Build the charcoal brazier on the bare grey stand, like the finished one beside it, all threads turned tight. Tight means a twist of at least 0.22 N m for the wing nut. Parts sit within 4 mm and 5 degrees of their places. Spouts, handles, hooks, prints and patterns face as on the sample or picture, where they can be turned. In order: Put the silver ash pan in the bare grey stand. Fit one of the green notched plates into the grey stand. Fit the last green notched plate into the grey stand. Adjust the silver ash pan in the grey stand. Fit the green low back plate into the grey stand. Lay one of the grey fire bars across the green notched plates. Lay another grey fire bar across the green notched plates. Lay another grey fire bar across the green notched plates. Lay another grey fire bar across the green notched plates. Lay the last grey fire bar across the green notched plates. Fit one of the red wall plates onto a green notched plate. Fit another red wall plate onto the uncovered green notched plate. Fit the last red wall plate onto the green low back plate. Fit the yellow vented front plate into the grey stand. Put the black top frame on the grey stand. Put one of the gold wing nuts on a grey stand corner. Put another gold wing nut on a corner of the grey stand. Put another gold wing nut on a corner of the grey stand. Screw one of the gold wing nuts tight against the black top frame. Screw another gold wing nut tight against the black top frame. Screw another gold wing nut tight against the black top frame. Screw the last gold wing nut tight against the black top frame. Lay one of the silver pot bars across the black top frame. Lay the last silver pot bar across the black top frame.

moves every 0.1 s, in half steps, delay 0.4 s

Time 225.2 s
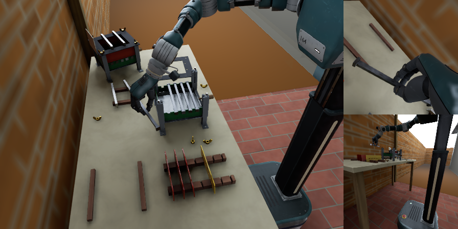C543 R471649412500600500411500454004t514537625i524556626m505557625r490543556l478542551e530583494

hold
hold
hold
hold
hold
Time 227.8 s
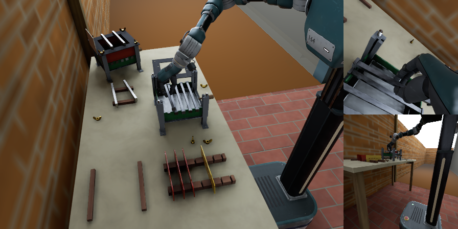C543 R489666457501600500402501482004t514537624i524556626m506557625r490543556l478542551e557588526

R500496496
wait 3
R496498498502504502500
R490498497502508502500
R488500495502508500500
R488504495502508500500
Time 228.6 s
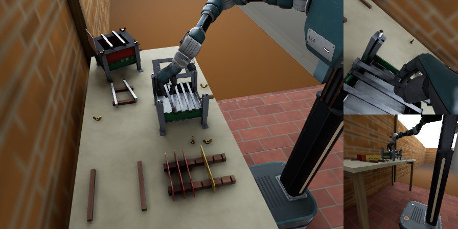C543 R489666456501600500402501482004t514537624i524556626m506557625r490543556l478542551e556588526

R494510496e491502489
R500514498e495502494
R502514498
R504516498
R504516498
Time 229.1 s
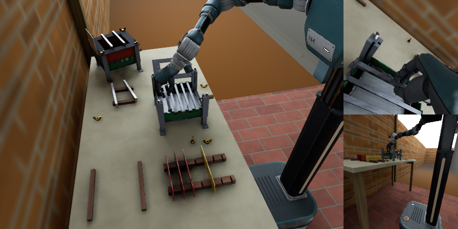C543 R486666456500600501401500487004t514537624i524556626m506557625r490543556l478542551e554589523

R502514498
R502508498
hold
hold
Rt502516495i498491497m500492496
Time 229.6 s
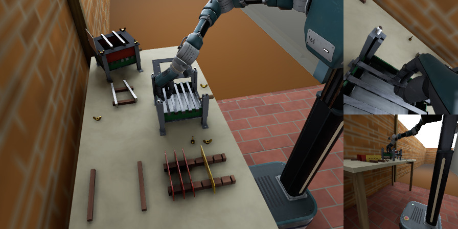C543 R485671456500600501401500488004t514537624i524556626m506557625r490543556l478542551e554591522

Rt501505499i500497499m500497499
R502498498t500499500i500501500m500501500
hold
Rt500499500i499502500m500502500
Rt500499500i500503500m500503500
Rt500496500i500506500m500505500r500499501l500499501
